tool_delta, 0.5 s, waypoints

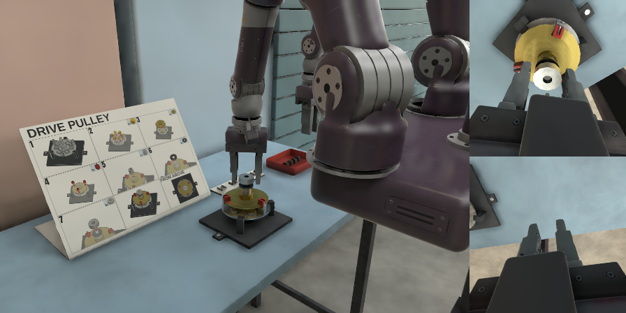R 210 308 1008, -1 100 0, 67 1 74, 25. L 29 379 834, 1 100 0, 100 -1 -10, 46. Base. Camera 1344, 0 36 93, 100 0 0

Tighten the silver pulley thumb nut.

R500500500 L500500499500500366500 B500500500
